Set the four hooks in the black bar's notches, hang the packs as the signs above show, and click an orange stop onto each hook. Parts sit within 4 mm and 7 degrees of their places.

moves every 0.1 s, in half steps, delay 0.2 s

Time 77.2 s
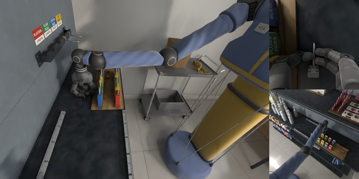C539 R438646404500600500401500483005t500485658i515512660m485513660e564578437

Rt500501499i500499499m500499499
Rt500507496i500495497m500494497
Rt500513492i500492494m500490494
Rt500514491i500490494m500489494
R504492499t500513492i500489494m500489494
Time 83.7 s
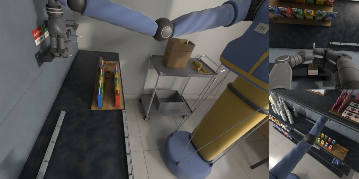C539 R420579401500600497515497401000t500489659i515508660m485508660e545540437

Rt500497500i500503500m500503500
Rt500496500i500505500m500505500
Rt500492500i500509500m500510500
Rt500490501i500509500m500509500
Rt500495500
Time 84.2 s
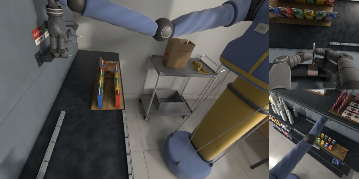C539 R420580401500600497515497401004t500485659i515511660m485511660e545540437

hold
hold
hold
hold
R510492500499500504500
R525484502498500512500
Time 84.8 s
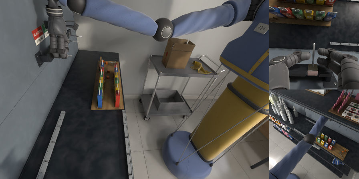C539 R421580401500600497515497401018t500479659i515519661m485519660e545540437

R539482504497500521500
R550484506498500525500
R556488505496500527500
R565496512496498527500
R573506525496494527500
